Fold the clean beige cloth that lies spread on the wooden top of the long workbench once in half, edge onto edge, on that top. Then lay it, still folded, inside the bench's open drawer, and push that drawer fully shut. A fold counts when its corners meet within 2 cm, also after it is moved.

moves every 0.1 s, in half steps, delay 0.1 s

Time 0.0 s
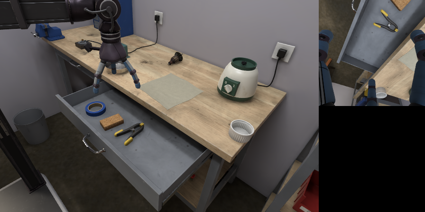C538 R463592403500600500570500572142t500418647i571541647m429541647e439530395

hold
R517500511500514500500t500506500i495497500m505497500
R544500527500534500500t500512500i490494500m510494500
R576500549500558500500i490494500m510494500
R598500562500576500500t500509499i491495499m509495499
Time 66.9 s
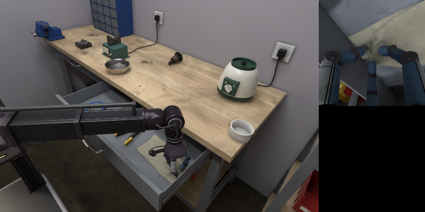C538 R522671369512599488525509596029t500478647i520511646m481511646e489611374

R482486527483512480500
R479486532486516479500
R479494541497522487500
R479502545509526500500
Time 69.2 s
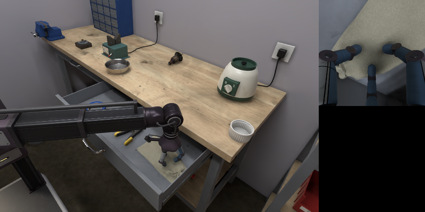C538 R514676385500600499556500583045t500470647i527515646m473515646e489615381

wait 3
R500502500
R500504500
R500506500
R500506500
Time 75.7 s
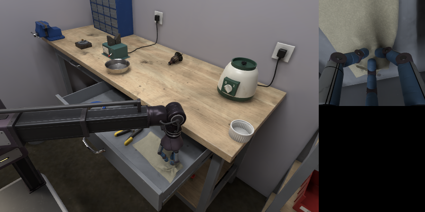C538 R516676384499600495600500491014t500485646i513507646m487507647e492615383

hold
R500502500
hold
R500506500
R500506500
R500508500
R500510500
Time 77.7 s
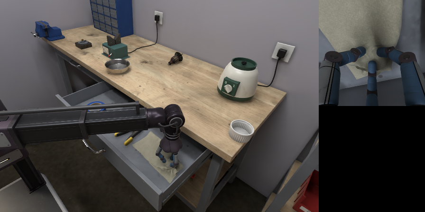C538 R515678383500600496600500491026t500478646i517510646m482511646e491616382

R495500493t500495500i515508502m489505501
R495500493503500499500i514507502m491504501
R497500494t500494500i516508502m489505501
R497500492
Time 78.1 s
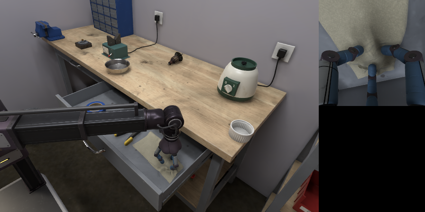C538 R514678382500600497600500491041t500473646i525515646m474516646e490616380

R497500492t500494500i516508501m489504501
R496500491t500495500i514507501
R495500493t500494500i515507501m494503500
R495500493502500501500t500494500i513506501m499501500
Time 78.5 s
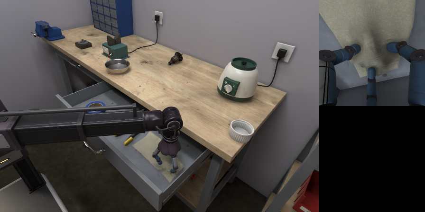C538 R513678380500600498600500491060t500467646i535520646m465520647e489616378

R497500494t500494500i512506501m499501500
R497500494t500494500i511506500m497502500
R497500494t500494500i510505500m495502500
R495500493t500494500i509505500m493502500
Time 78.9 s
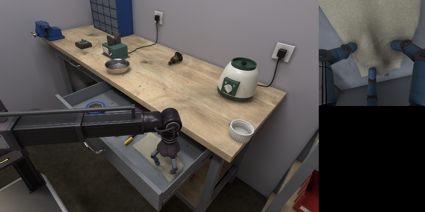C538 R513678379500600499600500491069t500460646i541524646m465521646e488616377

R495500493t500493500i509504500m491503500
R496500491t500493500i508504501m490503501
R496500491t500491500i507503500m494503500
R496500491t500491500i506503501m496502500
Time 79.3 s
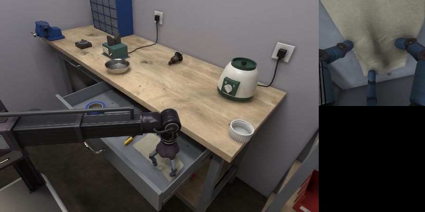C538 R512678378500600499600500491085t500453646i548527646m457524646e487616376

R495500493500500500500t500495500i506503500m496503500
R495500493t500497500i506503500m494504500
R495500493m493504500
R497500492i503501500
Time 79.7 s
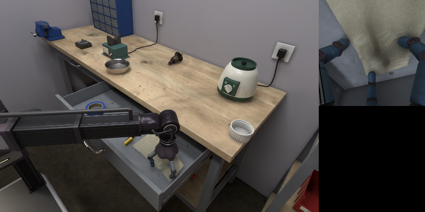C538 R511678377500600500600500491097t500446646i553530646m453527646e486616374

Ri500500501m498501500
Ri498499501m502499500
Ri496498501
Ri494497501
Ri493497501
R498500499i492497501
Ri492497500
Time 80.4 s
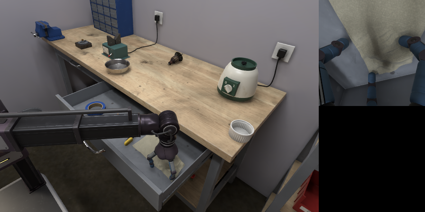C538 R511678376500600500600500491098t500446646i553530647m452528646e485616373

Ri492496500
hold
hold
Ri496497501
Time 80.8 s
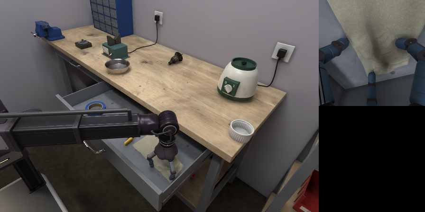C538 R510678376501600500600499491094t500445646i547528646m452528646e485616373

hold
R500496500i497498501
R501486498i498498501e503486499
R501478498499500502500e503478499
R500476500i500499500e503476499
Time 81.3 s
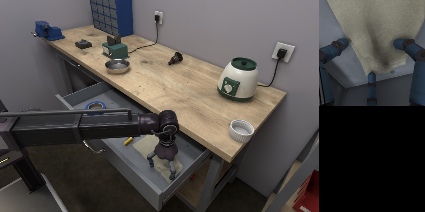C538 R510677376500600500600500491092t500445646i545526647m452528646e485616373

Ri502501499
Ri503502499
hold
hold
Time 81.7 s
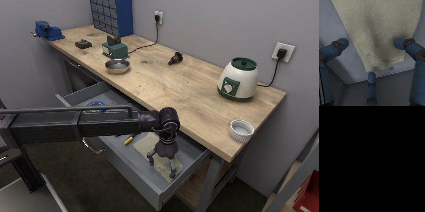C538 R510674376500600500600500491093t500445646i546527647m452528646e486613373

R503500499504510502500t500504500i496498500m504498500
R505500498504518505500t500505500m505497500
R509500496507528508500
R511498497506534510500i496498500m504498500
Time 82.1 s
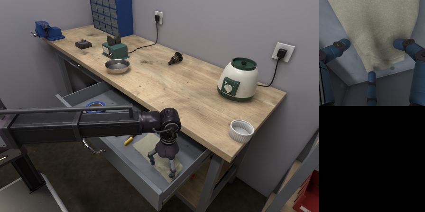C538 R511674376498600501599502485087t500449646i544525646m455526646e486613373

R511498497507536513500t500509499i488493499m512493499
R511498497507538513500t500502500i497498500m503498500
R511496497507536513500t500499500i502501500m499500500
R511496497505538512500t500496501
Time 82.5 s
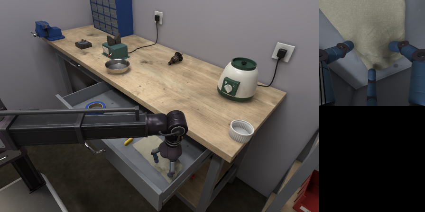C538 R513674376492599506593510465072t500454646i537521646m462522646e492613370

R511496497504536513500
R511496497504536513500
R511496497503530511500
R508496497503524508500
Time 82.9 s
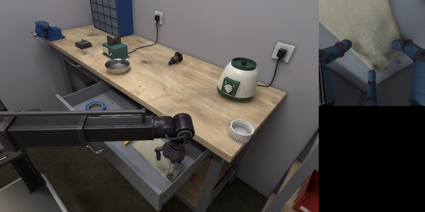C538 R514673375487598511582518446082t500451647i542524646m458524646e497613367

R504498500502514505500
R503498499
hold
hold
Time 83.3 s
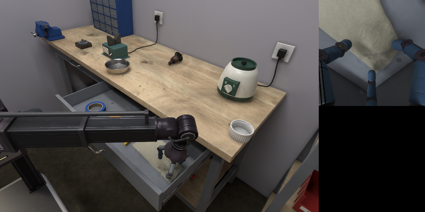C538 R515673375484598514577521440082t500451647i542524646m458524646e499613365

R500502500
R500510500e500512500
R500518500e500520500
R500520500e500520500
hold
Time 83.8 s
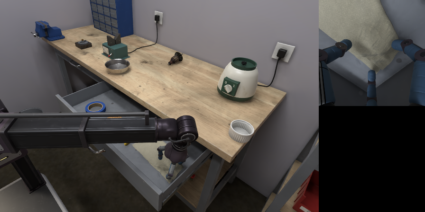C538 R515674375484598514577521440082t500451647i542524646m458524646e500614365

hold
hold
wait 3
R498502499
R498504499
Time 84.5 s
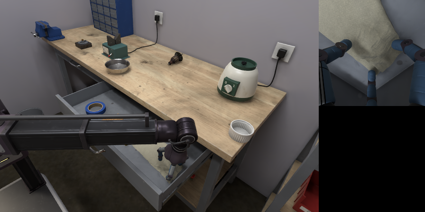C538 R515676375484598514577521440082t500451647i542524646m458524646e500616365

R500508500
R500508500
R500510500
R500500500m500501501e500500500
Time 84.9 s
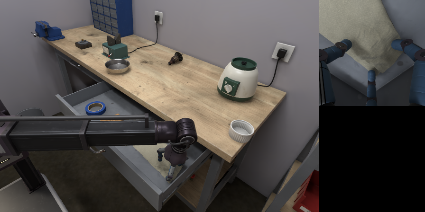C538 R515677375485598513577520440081t500451647i542524646m458523646e500617365

hold
Ri499502501m499502502
Rm499503502
hold
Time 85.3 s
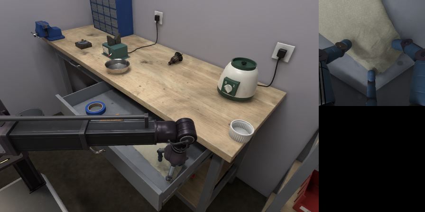C538 R515677375485598513577520440081t500451647i542524646m458523646e499617366

Ri500502501
R500502500498500499500
R499504502493500496500t500502500i497500501m501501501
R500504500493500496500t500504500i495498500m504498500
R498504499495500497500t500509499i488494499m511494499
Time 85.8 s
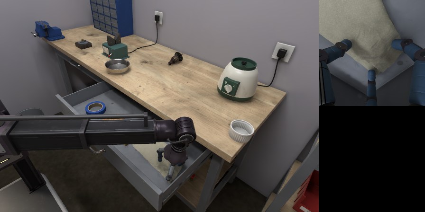C538 R515677375486599510578517439081t500452647i543524646m459523647e499617366

R498502495496498500500t500517497i478489496m522488495
R497502496t500520495i474487493m526486492
R498500495498498499500t500500501i500501502m500501501
R498500495499498497500t500494502m490506503
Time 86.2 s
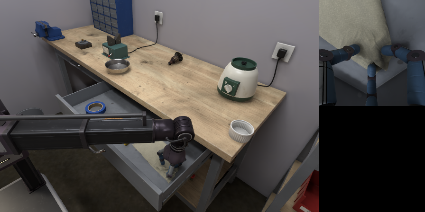C538 R515678374487599508578515439036t500470644i521512642m480511642e497617368

R497500494497498496500t500491503
R497500494497498496500t500499501i506504502m495503502
R498502495496496498500i505504502
R499502493496496498500t500502500i502503502m501499501
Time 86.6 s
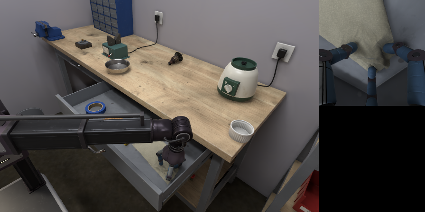C538 R514678373489599507579512440056t500462647i530515645m468518646e496617367

R499502493495496497500t500502500i499501501m502499500
R497502492496498495500t500507498i492498499m508496498
R497502492496498495500t500505500i497502501m503499500
R497502492496496495500t500508498i491498498m510495497
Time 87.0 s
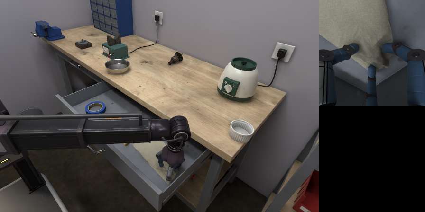C538 R514678372492600504581509442048t500466646i527513645m473515646e495617368

R497500494t500516495i481491493m520489492
R498500495498496499500t500523491i473486487m527484486
Rt500516494i481490491m519489491
R499498497t500506499i494497499m506497499
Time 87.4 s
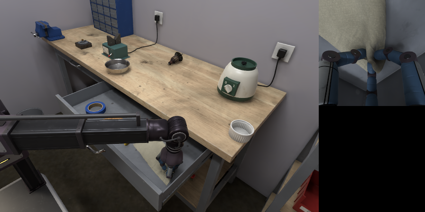C538 R514678371493600503582507443007t500485640i509504638m492504638e493617368

Rt500498503i501502504m499502504
Rt500497503i503503504m497503504
Rt500497503i503503504m496503504
Rt500500502i502501503m498502503
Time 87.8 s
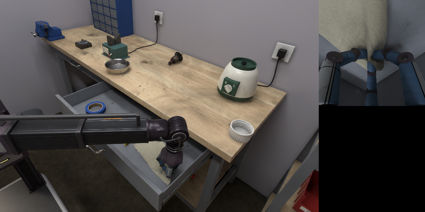C538 R514678371493600503582507443010t500484643i511506642m490505642e493617367

Rt500500502i502501503m498501503
hold
Ri501501501
Rm499501501
Rt500499501i502501501
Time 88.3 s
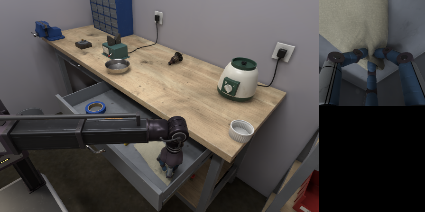C538 R514678371493600503582507443015t500483645i513507645m488507645e493617367

R500498500506500505500m499501501
R500496500514500512500i502501501m499501501
R501494498519500516500t500496500i505503501m495503501
R501492498519500516500t500490501i510506502m489506501
R498494499514500512500t500486500i513508501m486508500
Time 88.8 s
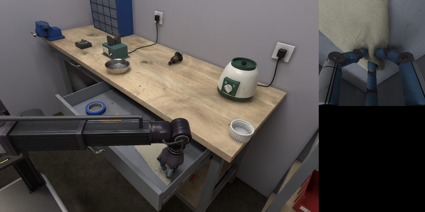C538 R513677371488599509582515444018t500482646i515508646m486508646e496617364

Rt500488500i511507500m488507500
hold
R499498502
hold
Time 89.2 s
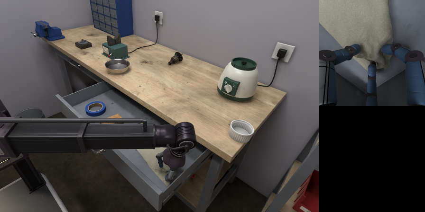C538 R513677371483597515581522445048t500468647i527516646m473516647e498617361

hold
R500500500
hold
R500490500e500490500
R500476500e500476500
R500464500e500464500
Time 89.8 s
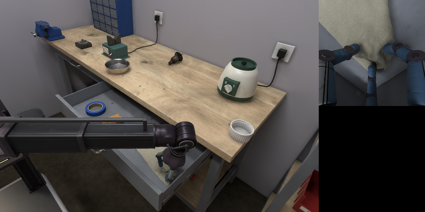C538 R513676371483597515581522445050t500467646i528517646m471517647e498616361

R500464500e500464500
R500476500e500476500
hold
hold
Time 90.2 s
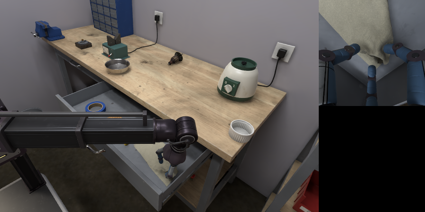C538 R513671371483597515581522445050t500467646i528517646m471517647e498611361

hold
R502502501497498496500t500503500i498499500m502498500
R504504505492496494500t500508500i494496500m507496500
R507506508489492490500t500512500i490494500m510494500
R509506509488490489500t500512500i490494500m510494500
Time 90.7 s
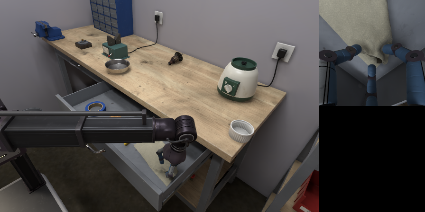C538 R514671372485598512582519446042t500472647i525515646m475515647e498611362

R511506510486490488500t500512500i490494500m511494500
R511504510486490488500t500502499i498498499m503498499
R511504510484490487500t500510496i488493494m513493494
R511502510486490488500t500503500i497498500m503498500
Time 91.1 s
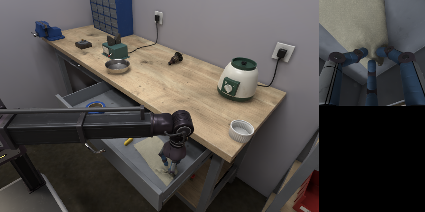C538 R516672373491600504586509450020t500482646i516509646m484509646e496611368

R508500506488490489500t500502501m502499501
R506500505490492493500t500499502i501501503
R503500504t500505498i494497497m507496497
Rt500513493i484491490m517490490
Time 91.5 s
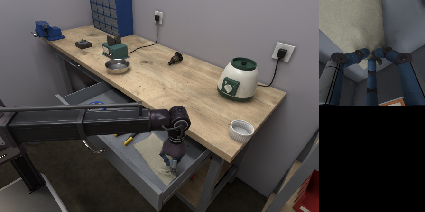C538 R517672374497600496589501454013t500486646i513507646m488507646e494611373

Rt500499501i500500501m499500501
hold
R500500500
hold
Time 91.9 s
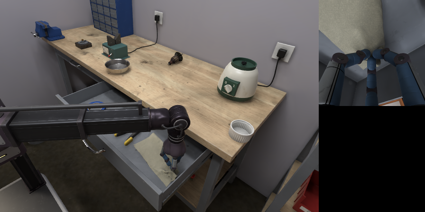C538 R517672374497600496589500454008t500487646i510506646m490505646e494611374

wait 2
R500506500e497506501
R500518500e497518501
R500528500e497528501
R500528500e497528501
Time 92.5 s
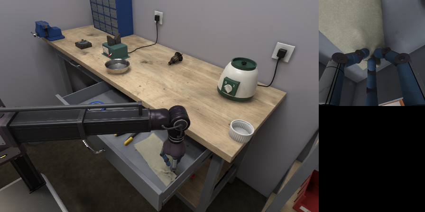C538 R517673374497600496589500454011t500486647i512507647m488507647e494611374

R500518500
hold
hold
hold
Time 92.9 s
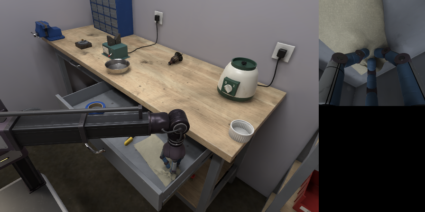C538 R517677374497600496589500454012t500486647i512507647m488507647e494615374

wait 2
R500502500
R500504500
R500506500
R500508500
R500510500
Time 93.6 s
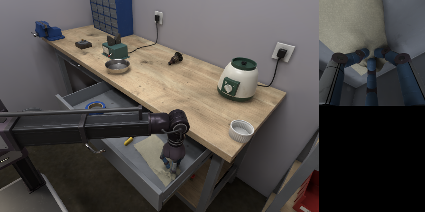C538 R517677374497600496589500454012t500486647i512507647m488507647e494616374

R500512500
R500500500t500499500e500498500
R503498499
Ri502501501m499500501
